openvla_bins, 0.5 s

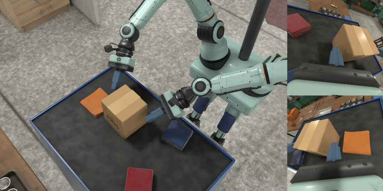R -112 -35 1094, -25 97 -2, -85 -21 48, 0. L 22 85 1005, -80 51 32, -40 -85 35, 0. Camera 956, 0 -60 -80

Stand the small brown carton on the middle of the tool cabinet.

134 149 115 128 128 128 0 105 123 135 128 128 128 0
